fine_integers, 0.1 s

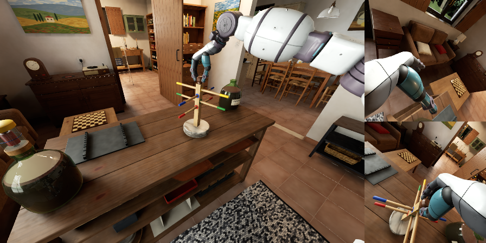R 831 -434 340, -1 1 -100, 97 25 -1, 26, tips 22 34 153, 34 79 154, 9 82 155. L 649 532 359, 78 -36 -51, -23 -92 31, 119, tips 21 14 152, 30 -130 154, 6 -130 154. Base. Camera 244 -40 524, 75 -37 -55, -44 -90 0
83075,-43370,33982,-19235,-24717,12,2583,2156,3444,15306,3437,7910,15411,940,8225,15458,64886,53178,35899,24315,-779,12789,11900,2138,1352,15193,2995,-12962,15359,577,-13013,15448,0,0,0

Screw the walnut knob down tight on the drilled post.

83136,-43186,34031,-23567,-20646,116,1114,2456,6692,14156,3181,6420,14923,822,6394,14752,64876,53260,35861,24316,-774,12785,11900,2135,1348,15195,2995,-12955,15362,577,-13005,15450,8,-2,2
